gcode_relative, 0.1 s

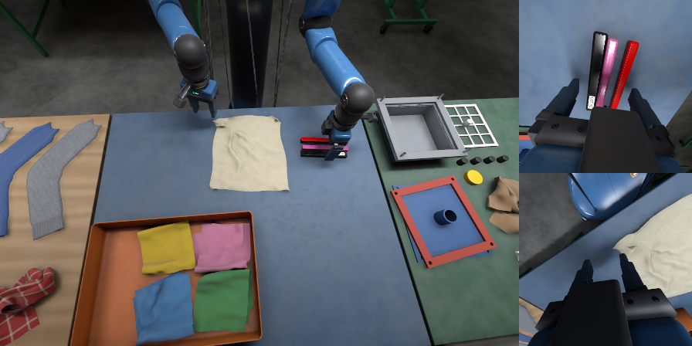R 251 -136 67, 0 0 -100, 27 96 0, 51. L 348 275 38, 0 0 -100, -100 0 0, 92. Base. Camera 738 10 704, -39 5 -92, 0 100 6

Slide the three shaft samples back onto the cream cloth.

T2 G91 G1 X0.5 Y-1.3 Z-4.0
